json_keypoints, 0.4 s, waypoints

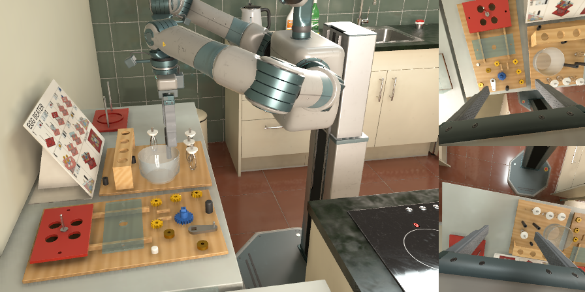R 501 -154 268, 0 0 -100, 0 100 0, 128. L 527 297 261, 0 0 -100, 0 -100 0, 128. Base. Camera 578 1340 743, -16 -88 -46, -98 18 -1
{"right": {"points": [501.6, -154.1, 388.1, 501.0, -228.2, 268.1, 501.1, -80.2, 268.0]}, "left": {"points": [527.2, 296.9, 381.3, 526.6, 222.7, 261.4, 526.6, 370.7, 261.2]}, "base": [0.0, 0.0, 0.000]}

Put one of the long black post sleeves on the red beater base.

{"right": {"points": [499.9, -154.3, 388.9, 499.4, -228.4, 268.9, 499.5, -80.4, 268.9]}, "left": {"points": [525.5, 297.0, 382.1, 525.1, 222.8, 262.2, 525.0, 370.8, 261.9]}, "base": [28.4, -1.0, 0.016]}
